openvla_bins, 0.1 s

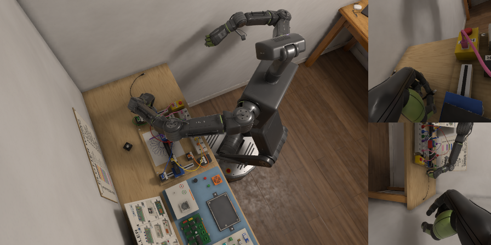R 140 -476 1510, -60 -5 80, -52 79 -34, 7, tips 15 31 124, 16 62 125, 6 44 74, -10 40 66, -21 39 60. L -203 -101 1561, 2 41 91, -37 85 -37, 0, tips 18 -36 106, 19 -56 108, 7 -44 65, -10 -42 57, -22 -41 52. Base. Camera 1424, 3 -38 -92

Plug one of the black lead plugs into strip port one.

128 128 128 128 128 128 18 128 128 128 128 128 128 128 128 128 128 128 128 128 128 128 128 126 125 128 128 128 1 128 128 128 128 128 128 128 128 128 128 128 128 128 128 128 128 128 128
